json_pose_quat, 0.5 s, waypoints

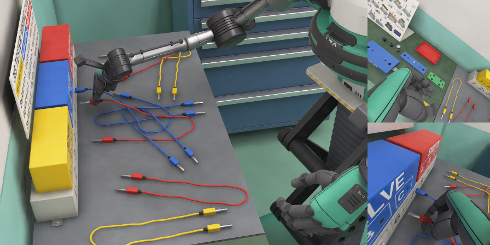R 562 -480 48, 35 -8 -93, -24 -97 -1, 2, tips 15 35 124, 16 60 126, 7 45 63, -10 43 56, -22 41 52. L 422 304 318, 14 -81 -57, -81 -42 40, 25, tips 15 -26 124, 21 -67 126, 4 -67 125, -12 -68 122, -27 -69 109. Base. Camera 804 769 939, -30 -72 -62, -91 41 -3
{"right": {"position": [0.562, -0.480, 0.048], "rotation": [0.019, 0.976, -0.118, 0.180], "gripper": 0.002, "thumb": [0.015, 0.035, 0.124], "index": [0.016, 0.060, 0.126], "middle": [0.007, 0.045, 0.063], "ring": [-0.010, 0.043, 0.056], "little": [-0.022, 0.041, 0.052]}, "left": {"position": [0.422, 0.304, 0.318], "rotation": [0.379, 0.798, -0.381, 0.271], "gripper": 0.025, "thumb": [0.015, -0.026, 0.124], "index": [0.021, -0.067, 0.126], "middle": [0.004, -0.067, 0.125], "ring": [-0.012, -0.068, 0.122], "little": [-0.027, -0.069, 0.109]}, "base": [0.000, 0.000, 0.000]}

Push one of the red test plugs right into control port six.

{"right": {"position": [0.574, -0.484, 0.048], "rotation": [0.018, 0.977, -0.111, 0.181], "gripper": 0.000, "thumb": [0.016, 0.045, 0.121], "index": [0.018, 0.049, 0.123], "little": [-0.022, 0.041, 0.051]}, "left": {"gripper": 0.026, "little": [-0.027, -0.070, 0.109]}}
